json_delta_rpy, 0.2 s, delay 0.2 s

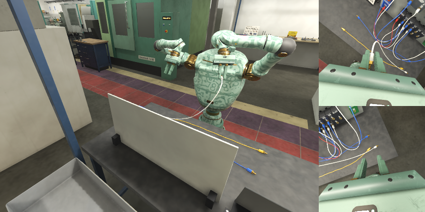R 400 -273 321, 52 -11 -85, -20 -98 0, 31. L 430 115 377, 45 21 -87, 43 -90 0, 15. Base. Camera 1330 313 701, -70 -50 -52, -58 82 -1

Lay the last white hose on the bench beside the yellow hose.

{"left": {"grip": 0.01}, "base": {"forward": 10.9, "left": 13.4, "turn_left": -0.6}}
